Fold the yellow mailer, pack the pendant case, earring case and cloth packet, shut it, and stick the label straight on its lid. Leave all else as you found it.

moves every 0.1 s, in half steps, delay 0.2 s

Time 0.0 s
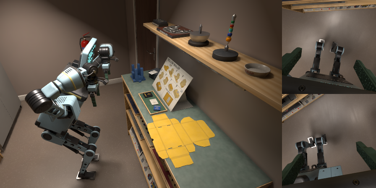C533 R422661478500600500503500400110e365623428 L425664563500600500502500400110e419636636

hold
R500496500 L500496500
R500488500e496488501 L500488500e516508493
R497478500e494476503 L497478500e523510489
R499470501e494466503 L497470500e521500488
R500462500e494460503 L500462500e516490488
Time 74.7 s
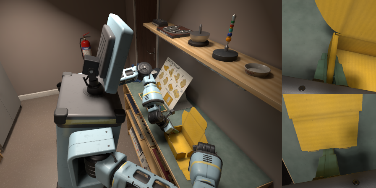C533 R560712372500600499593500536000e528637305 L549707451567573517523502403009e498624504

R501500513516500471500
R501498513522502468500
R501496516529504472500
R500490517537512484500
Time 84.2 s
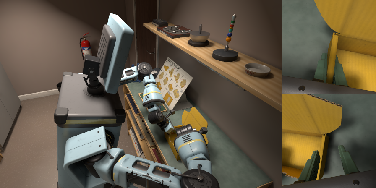C533 R561690398533587537567506426040e528620305 L550707452567572518523502403009e498624504

R517494475513452490500e470502457
R516496476511456492500
R517492478510456493500
R517492481510458493500e485538479
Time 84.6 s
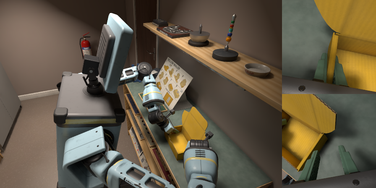C533 R565688392522580556590505457040e521620295 L550707452567572518524502403009e498624504

R523494483511460495500e492548486
R541494494514462503500
R559492510518466510500
R569490522518474516500
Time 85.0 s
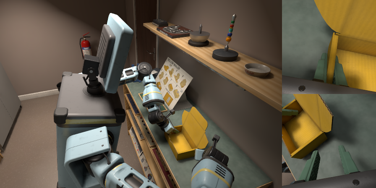C533 R570686388505574567599506485040e521629293 L550707452567572518524502403009e498624504

R567494527517482520500
R559496527514488517500
R543502522510492513500
R526508522505494509500
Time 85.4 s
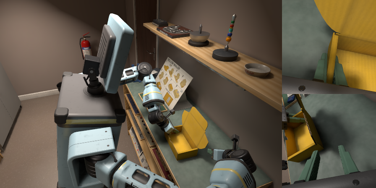C533 R583684393486566574598519501040e528635304 L550707452567572518524502403009e498624504

R514518526504498504500
R502526534501500501500e508508526
R495532538
R489526532
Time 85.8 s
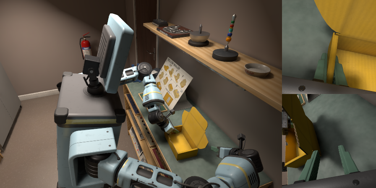C533 R587687399480561576597524506040e534639317 L550707452567572518524502403009e498624504

R483520519500500497500
R476504507502500493500
R468494495502500490500
R462490492502498490500
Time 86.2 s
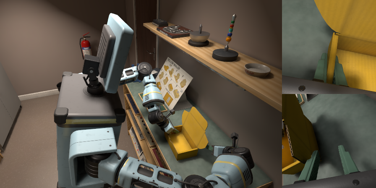C533 R583691404481561577597522506040e533641316 L550707452567572518524502403009e498624504

R458490494503494494500
R456492501503490497500e488490473
R456494506501488499500
R461494518503488500500 L498524507509496497500
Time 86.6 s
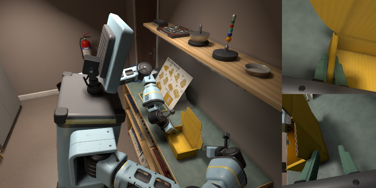C533 R575689403483561577598516509039e530640309 L550707451567572517523502403009e498624504

R468494528503486503500
R475496538503486503500
R484498546503488503500
R492500547503492503500
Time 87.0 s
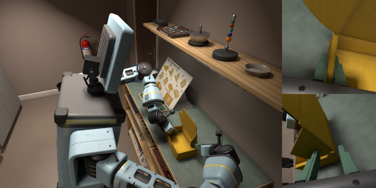C533 R567688407475560576597515519039e530639309 L550707452567572517523502403009e498624504

R505504543501496501500 L500522506
R508504528e511498526
hold
hold
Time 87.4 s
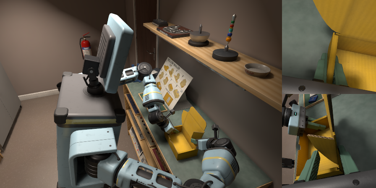C533 R566688416471559575596516524040e533640316 L550707452566573518524502403009e498624504

hold
hold
hold
R501502507500500500460
R498502513500500497500
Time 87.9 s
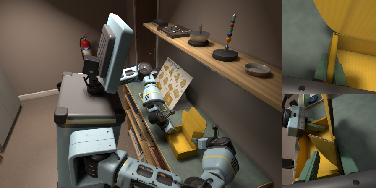C533 R566688416471559575596516524040e533640316 L550707452566573518524502403009e498624504

R495500515
R494500514
R494500511
hold
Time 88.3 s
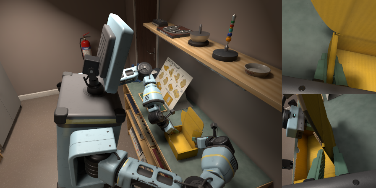C533 R566688417473560575596514523009e534640317 L550707452566572518524502403009e498624504

hold
hold
hold
R501500501500500500500
hold
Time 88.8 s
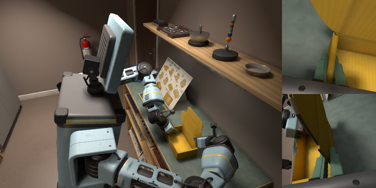C533 R566688417473560575596513524007e534640317 L550707452567573517523502403009e498624504

hold
R500500503
R501502501500500500500
hold
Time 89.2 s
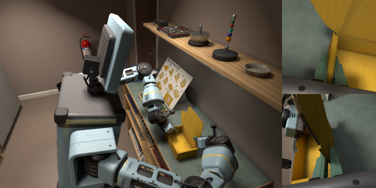C533 R566688417473560575596512525006e534640317 L550707452567572517523502403009e498624504

R501500501
hold
hold
R501500501499502501538
hold
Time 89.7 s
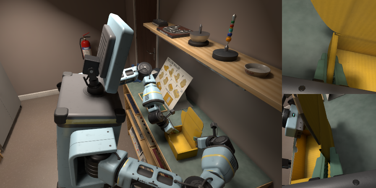C533 R566688417473560576596512525006e534640317 L550707452567572518523502403009e498624504

hold
hold
hold
hold
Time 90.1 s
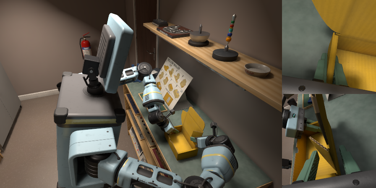C533 R566687418473560575596512524044e534640317 L550707452566573518524502403009e498624504

R502502493500502503500
R497502483
R492502474500502503500
R489500472
R491496470
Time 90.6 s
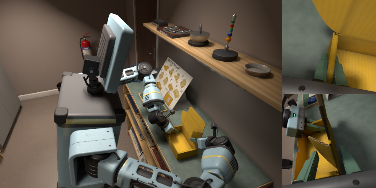C533 R565687415473560576596514523044e532640313 L550707452566573518524502403009e498624504

R496490470
R503486466
R509482463500502500500
R509486466497502497500
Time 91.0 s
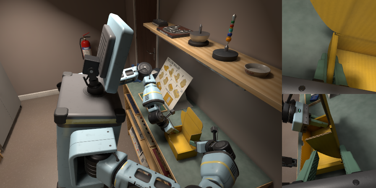C533 R563686408473559576596514523044e529639307 L550707452567573518523502403009e498624504

R496496476493500496500e492480480
R483506488490500493500
R473514501489498491500
R460522511485496487500
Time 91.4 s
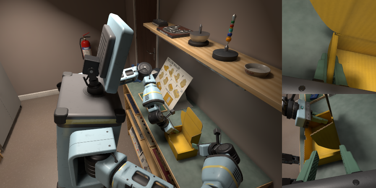C533 R563684402476563574597512522044e527636302 L550707452566573518524502403009e498624504

R445534517478496483500
R446534516478498483500
R460528513485498487500
R477526508490498493500e504488507
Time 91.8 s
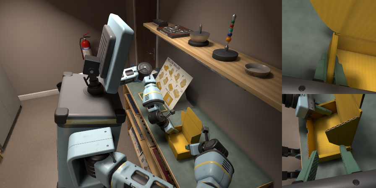C533 R553689404482574564597504523044e527632302 L550707452567573518524502403009e498624504

R491528503e504496507 L498518507
R500528500 L498514507
R503530500 L498510507
R501520501 L500508508
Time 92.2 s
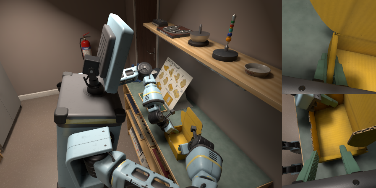C533 R548694405485579560597500524044e528631303 L550707452567573518524502403009e498624504

hold
hold
L503502500500500500500
hold
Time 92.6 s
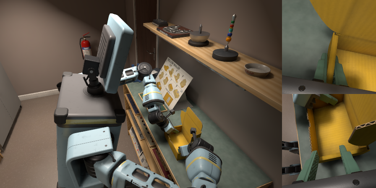C533 R548696406485578561597500524044e528632303 L550707452566573518524502403009e498624504

hold
L501502501
L501502501503500500540
L501502501503500500540
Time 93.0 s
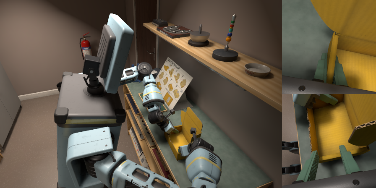C533 R548696406485578561597500524044e528632303 L550707452566573518524501403009e498624504

L501504501500500500540
L503504500500500500540
L503504500500500500530
hold
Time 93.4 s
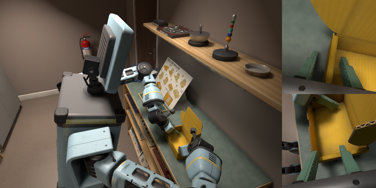C533 R548696406485578561597500524044e528632303 L550707452566573518524502403049e498624504

hold
hold
hold
hold
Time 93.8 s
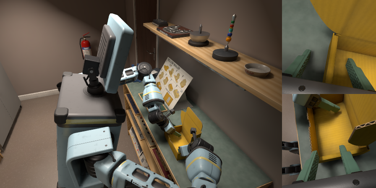C533 R548696406485578561597500524044e528632303 L550707452566573518524502403076e498624504

L504500501501500499500
L508492503503502497500
L510482502499504501500
L504474499493502507500
L496468499493500515500e488464514
L482456498491500528500e484446515
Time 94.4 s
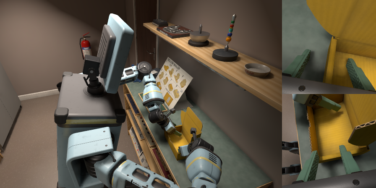C533 R548696406485578561597500524044e528632303 L551705452567573517523502403076e498622505

L472446497491500537500e478440518
L467446501491500537500e477448519
L472452508491500534500e476460521
L474470522492500532500e474478531
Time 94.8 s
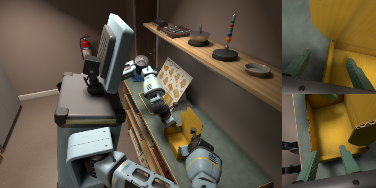C533 R548696406485578561597500524044e528632303 L546693452549586512522500403076e493609510

L475478543494500528500e468486539
L470490567492500530500e459498553
L467490590492500530500
L461494612495498530500
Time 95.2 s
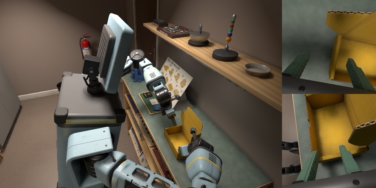C533 R548696406485578561597500524044e528632303 L539686459528596506522500402076e485606519

L458496627495498524500
L458502632497498514500e412512573
L459508634500496506500e405510566
L462508634501496501500e406520558
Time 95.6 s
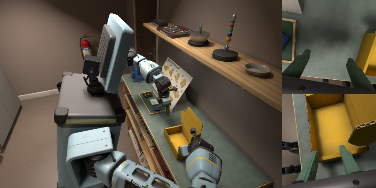C533 R548696406485578561597500524044e528632303 L532685480511599502523500403076e473608531

L462508634501496501500e406524549
L462510634501496501500e410526539
L462508634501496501500e416528531
L462508634501496501500
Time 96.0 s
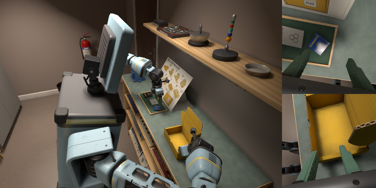C533 R548696406485578561597500524044e528632303 L523686510509600502525499403076e452612544

L462510631501496501500
L464508627
L468508614501496501500
L474506589
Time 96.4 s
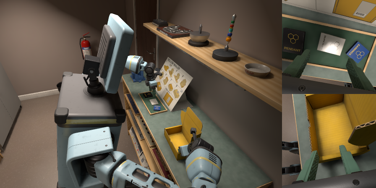C533 R548696406485578561597500524044e528632303 L514687539508600502528499404076e435619550

L486504558
L495502527
hold
hold
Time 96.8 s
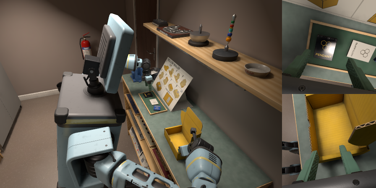C533 R548696406485578561597500524044e528632303 L508689559508600502530500405076e427623551

hold
hold
L504522501
L506544503
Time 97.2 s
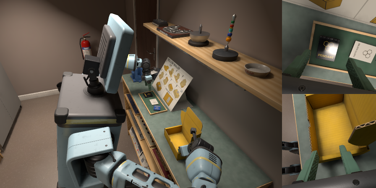C533 R548696406485578561597500524044e528632303 L508689559508600502530500405076e427622551

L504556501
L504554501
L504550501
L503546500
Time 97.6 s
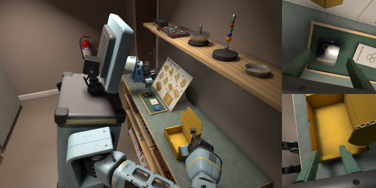C533 R548696406485578561597500524044e528632303 L508698560508600502530500405076e430625551

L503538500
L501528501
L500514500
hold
